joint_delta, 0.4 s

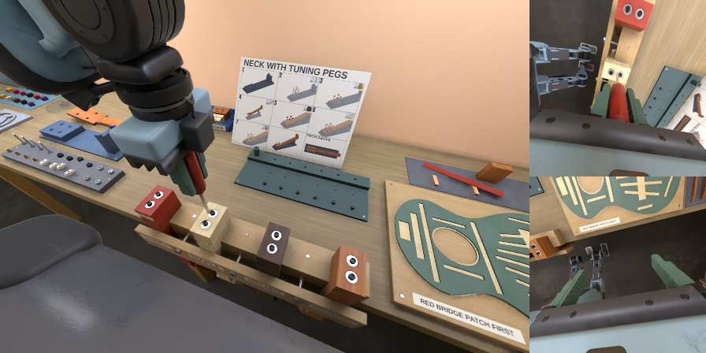R joints 39 114 23 126 131 -102 43, 291 -365 303, 0 0 -100, 0 -100 0, 110. L joints 142 51 -85 132 118 -98 -4, 334 198 223, 0 1 -100, 100 5 0, 26. Torso joints 405. Base. Head 20 48. Camera 188 27 448, 63 23 -74, 34 -94 0

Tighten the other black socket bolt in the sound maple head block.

R502500501499502498500500 L544501459503517522758474 T499 B500500500 E500500
